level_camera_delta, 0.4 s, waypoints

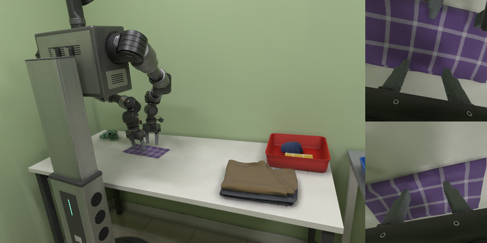R -242 593 1499, -7 99 -11, 88 0 -48, 61. L -314 593 1429, 9 99 15, 86 0 -51, 61. Base. Camera 636, -2 30 95, 100 8 0

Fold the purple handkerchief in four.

R486515508501500499500 L512515493500498500500 B500500499
